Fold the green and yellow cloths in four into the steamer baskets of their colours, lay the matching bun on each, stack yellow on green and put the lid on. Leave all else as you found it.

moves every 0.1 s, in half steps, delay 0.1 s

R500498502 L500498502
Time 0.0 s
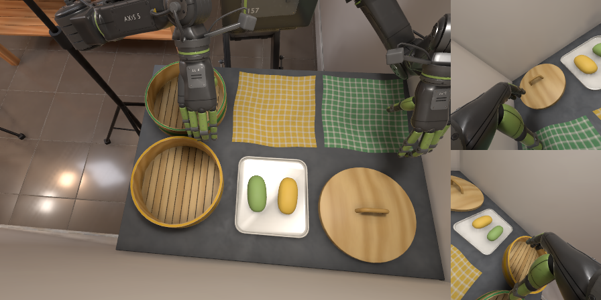C571 R483625317499600500505501400096t515488623i521606624m504606625r487607622l472604602e412603362 L596638309501600500495500600096t515512623i521394624m504394625r487393622l472396602e624649370

E510504
E531513
E552522
E559525
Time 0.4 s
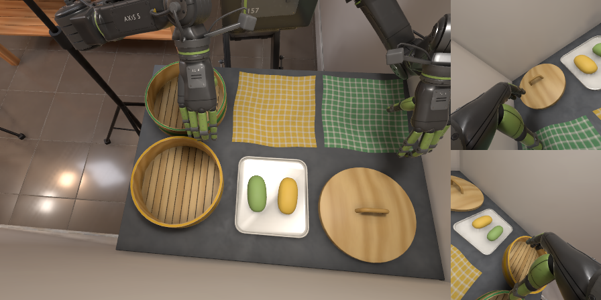C571 R483625317499600501505501400096t515488623i521606624m504606625r487607622l472604602e412603362 L596639309501600500495500600096t515512623i521394624m504394625r487393622l472396602e624649370

E545518
hold
hold
hold
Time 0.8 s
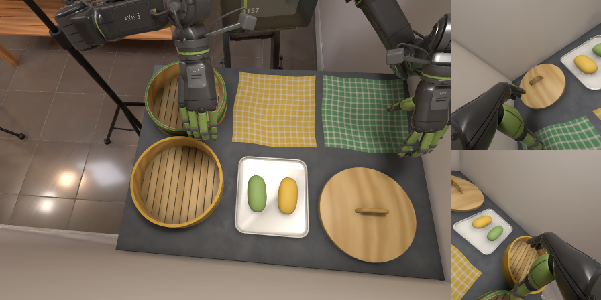C571 R483625317499600501505501400096t515488623i521606624m504606625r487607622l472604602e412603362 L596638309501600500495500600096t515512623i521394624m504394625r487393622l472396602e624649370

hold
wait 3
L495496502
L481494499498502499500e498494495
L461492496496506501500e497488490
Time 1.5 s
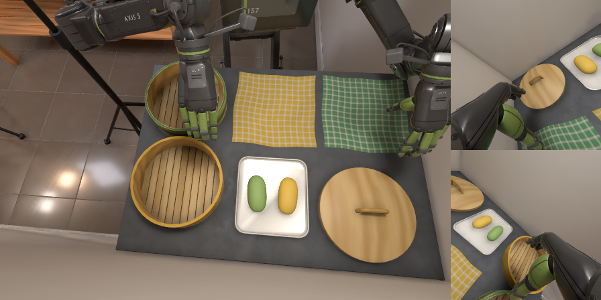C571 R483625317499600501505501400096t515488623i521606624m504606625r487607622l472604602e412603362 L595638309501600500495500600096t515512623i521394624m504394625r487393622l472396602e624649370

L442490496494508500500e497484486
L424490498492510499500e494478481
L408492502491512501500e491470478
L398496510493514502500e491466478
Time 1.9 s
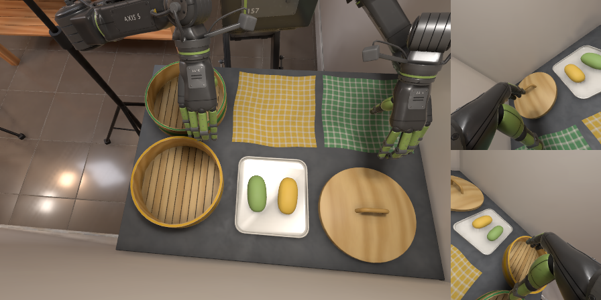C571 R483625317499600501505501400096t515488623i521606624m504606625r487607622l472604602e412603362 L582637308501600495501505600096t515512623i521394624m504394625r487393622l472396602e623646367

L393504519495516502500e491464478
L395512526497516501500e492458476
L400522534501516503500e491458478
L411528540503514503500e492460482
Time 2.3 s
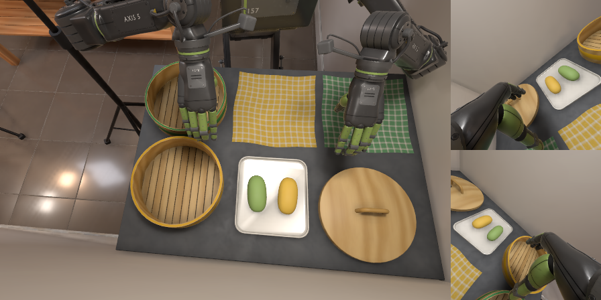C571 R483626317499600501505501400096t515488623i521606624m504606625r487607622l472604602e412603362 L559639311500600492513508599096t515512623i521394624m504394625r487393622l472396602e621638362

L425534543506512502500e491462484
L439536544506510500500e490464486
L455536541507506498500e491468488
L468530535506504500500e496470492
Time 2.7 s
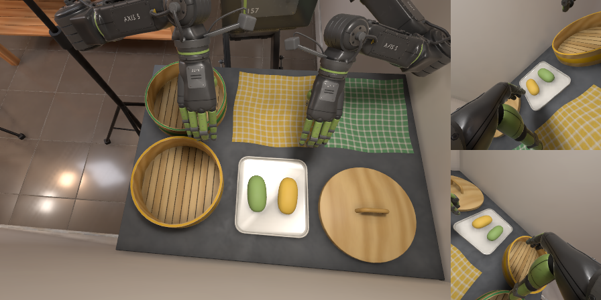C571 R483625317499600501505501400096t515488623i521606624m504606625r487607622l472604602e412603362 L544646320500600496521504598096t515512623i521394624m504394625r487393622l472396602e619629358

L479526529506504500500e499478496
L489516519504502499500e497486497
L496506511e496494499
Le500498500
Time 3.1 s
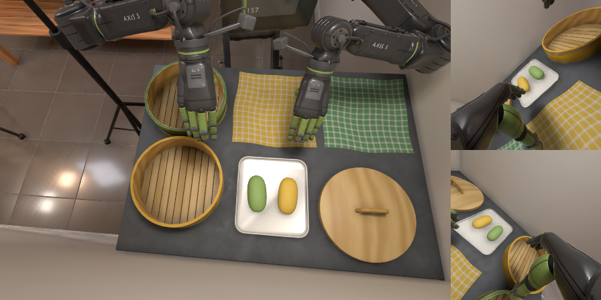C571 R483625317499600501505501400096t515488623i521606624m504606625r487607622l472604602e412602362 L539651325500600500522500598096t515512623i521394624m504394625r487393622l472396602e619624357

hold
hold
hold
hold
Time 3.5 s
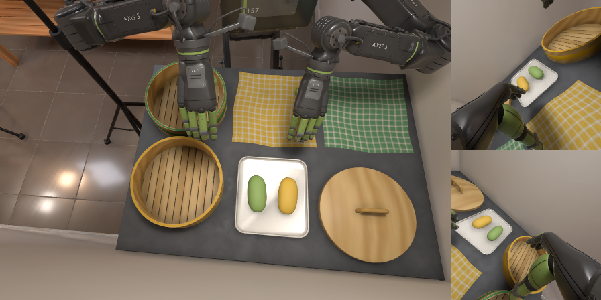C571 R483625317499600501505501400096t515488623i521606624m504606625r487607622l472604602e412603362 L539652325500600500522500598096t515512623i521394624m504394625r487393622l472396602e619624357

hold
L501496503
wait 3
R502504505t500511501i500489501m500488500r500488500l500491504 L501498503t500489501i500511501m500512500r500512500l500509505
R505514510
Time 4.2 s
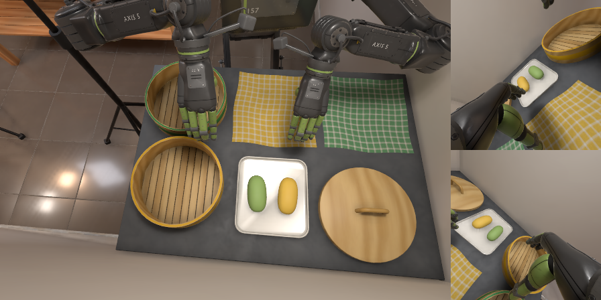C571 R483625317499600501505501400096t515488623i521605624m504606625r487606622l472604602e412603362 L539651325500600500522500598096t515512623i521395624m504394625r487394622l472396602e619624357

R510538521500502500500t500513501i500487500m500488500r500489500l500493503 Lt500487501i500513500m500512500r500511500l501509504
R514564533500504500500t500505501i500499500m500499500r500495500l500496502 Lt500495501i500501500m500501500r500505500
R518588543500506500500t501519501i500491501m500495500r500495500l501496502 Lt500481501i500509501m500505500r500505500l500504501
R521600548498506499500t500505500i500496500m500498500 Lt500495500i500504500m500502500l500502501
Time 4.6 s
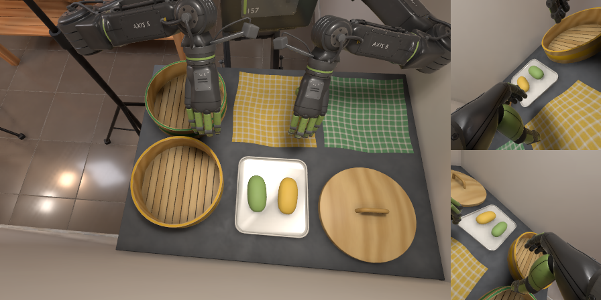C571 R485636322500600501503501400076t515502625i521593626m504594625r488592622l472594607e411606362 L540651325500600500522500598076t515498625i521407626m504406625r488407622l473407607e619624357

R521594546t501517499i500489500m500494500 Lt501483499i500511500m500506500
R518578538500502500500t499494499i500503499m500499500e507530492 Lt500506499i500497499m500501500
R512550526500502500500t499492499i500504500m500499500 Lt500508499i500496500m500501500
R507524515500502500500 L501498503
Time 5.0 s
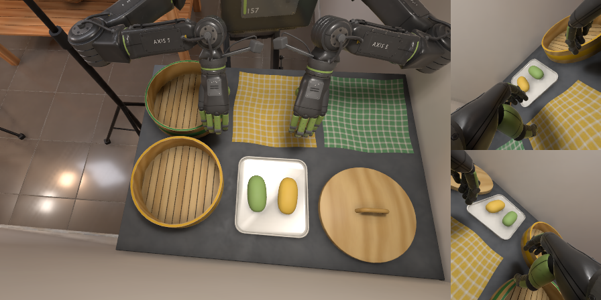C571 R489655330500600500500500400061t515512625i521587626m504589625r488590622l473592608e412614361 L540651325500600500522500598061t515488625i521413626m504411625r488410622l472408608e619624357

Ri500501500 Li500499500
R501500503
hold
hold
hold
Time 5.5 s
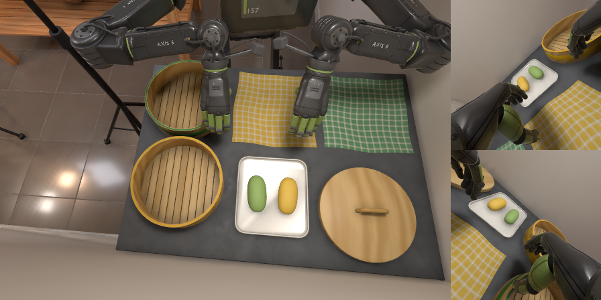C571 R489657331500600500499500400070t514504624i521589626m504589625r488590622l473592608e413616361 L540651325500600500522500598070t515496624i521411626m504411625r488410622l472408608e619624357

hold
hold
R501496504
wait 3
R504498501 L504498501
R507498498 L506498500 B499499499
R512498496500498500500 L511498500 B498498497
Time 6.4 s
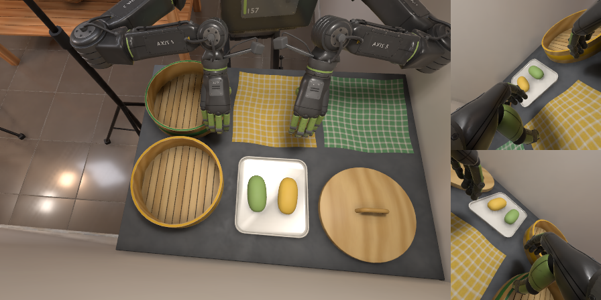C571 R489657331500600500499500400070t514504624i521589626m504589625r488590622l473592608e413616361 L540651325500600500522500598070t515496624i521411626m504411625r488410622l472408608e619624357

R515498495 L515498499500498500500 B497496495
R517498493500498500500 L518498498 B496495494
R522498491500496500500 L523498495500496500500 B496494493
R527498488 L527498495500496500500 B495493491
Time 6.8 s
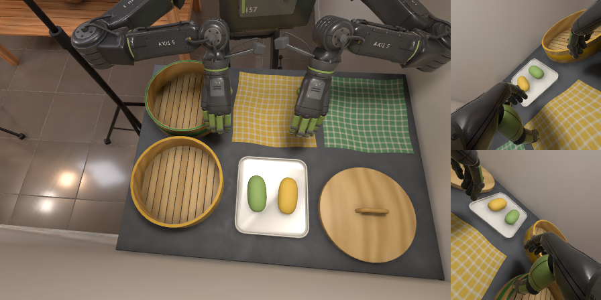C571 R490657331500600500500500400070t514504624i521589626m504589625r488590622l473592608e413616361 L540652325500600500522500597070t515496624i521411626m504411625r488410622l472408608e619624358

R532498486500496500500 L534498493500496500500 B494492490
R535498484498496499500 L536498493500496500500 B493491489
R539498485498494499500 L538498493500494500500 B492490488
R541498482500494500500 L542498492500494500500 B492489486
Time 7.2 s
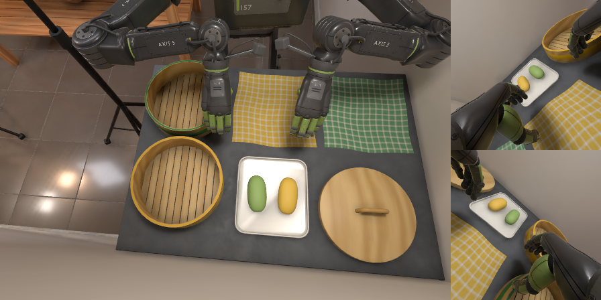C571 R490657331500600500500500400070t514504624i521589626m504589625r488590622l473592608e413616361 L540651325500600500522500597070t515496624i521411626m504411625r488410622l472408608e619624362

R544498480500494500500 L545498491500494500500 B491488485
R546498478500494500500 L547498489500494500500 B491488485
R548498478498494499500 L549498489500494500500 B490488485
R549498478498494499500e542492474 L551498489500494500500 B490487484
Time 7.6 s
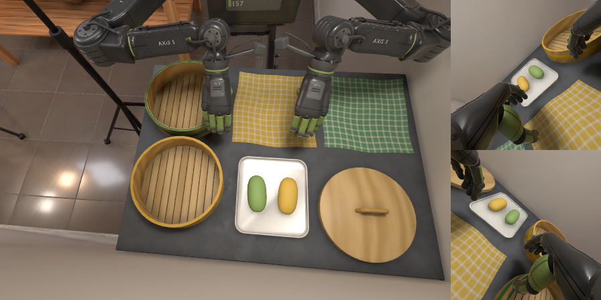C571 R490657331500600500500500400070t514504624i521589626m504589625r488590622l473592608e414616363 L540652325500600500522500598070t515496624i521411626m504411625r488410622l472408608e618625367

R551498478500494500500 L551498488500494500500e533492531 B490487483
R549496477500494500500 L550498488500494500500 B490487483
R549496476498494500500 L553496486498492500500 B490487483
R550500478498492498500 L552500489500492498500 B490486484
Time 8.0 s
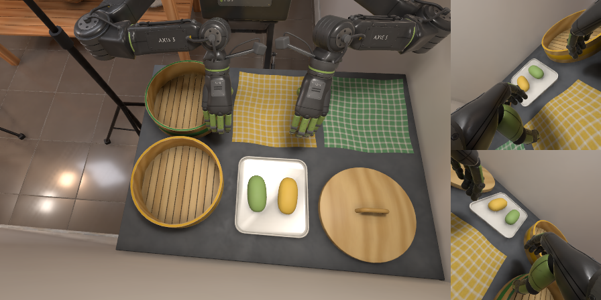C571 R490656331499600500499500400070t514504624i521589626m504589625r488590622l473592608e414615367 L540651325500600500523500597070t515496624i521411626m504411625r488410622l472408608e616623373

R550498478498492498500 L549498490500494500500 B490487484
R547498477500494500500 L547498489500494500500 B490487484
R546498480500494500500 L548496490500494500500 B490488484
R546496481498494500500 L546498490500494500500 B491488485
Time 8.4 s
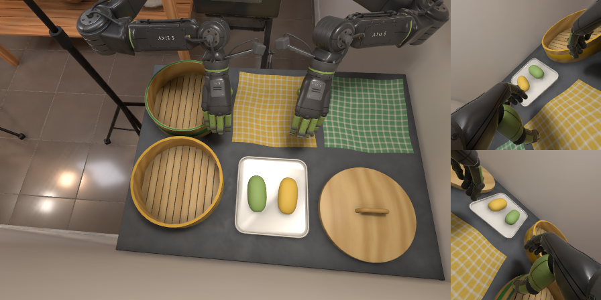C571 R490657331499600500500500400070t514504624i521589626m504589625r488590622l473592608e415615372 L540652325500600500522500598070t515496624i521411626m504411625r488410622l472408608e614623379

R542496480498494500500 L542498490498494500500 B492489486
R537498481 L538498491498494500500 B492489487
R532498484500496498500 L536498491500496498500 B492490488
R532498488498494498500 L533496494500496498500 B493491489
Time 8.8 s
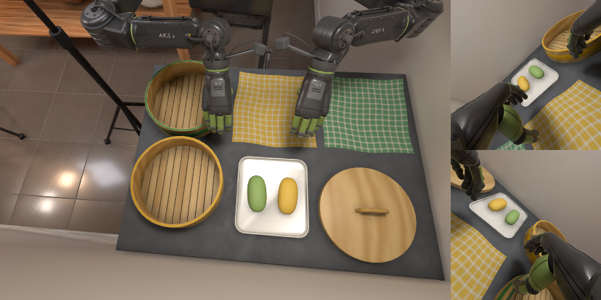C571 R490657331499600500499500400070t514504624i521589626m504589625r488590622l473592608e416615376 L541652325500600500522500598070t515496624i521411626m504411625r488410622l472408608e612622384

R528498487498496500500 L529496495500496500500 B494493491
R523498488500498500500 L525498495500496500500 B495494492
R521498492500498500500 L521500496 B496494493
R515498493 L514498497500498500500 B497495494
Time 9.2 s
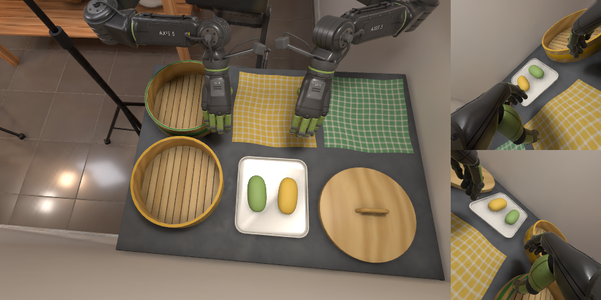C571 R490657331500600500500500400070t514504624i521589626m504589625r488590622l473592608e417616380 L541651325500600500522500598070t515496624i521411626m504411625r488410622l472408608e610621388

R508498497498498500500 L508496499 B498497496
R504498498 L504496500
hold
L502498502
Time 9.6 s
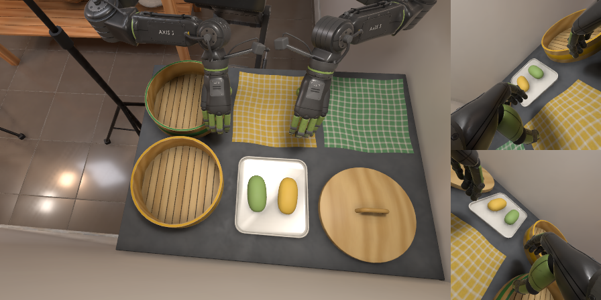C571 R490657331500600500500500400070t514504624i521589626m504589625r488590622l473592608e417616382 L540651325500600500522500597070t515496624i521411626m504411625r488410622l472408608e609621389

hold
R498496504
hold
hold
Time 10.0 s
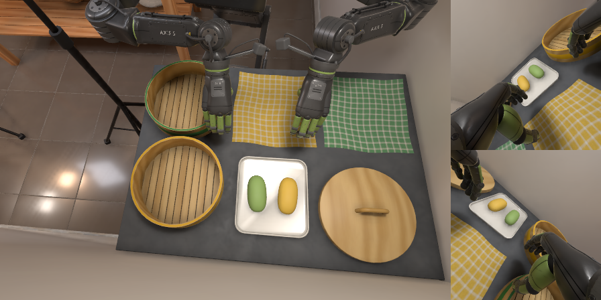C571 R491657331500600500500500400070t514504624i521589626m504589625r488590622l473592608e417616381 L541652325500600500522500597070t515496624i521411626m504411625r488410622l472408608e609621389

hold
R501498508 L501500506
R507498517 L507504515
R521498536 L519514534
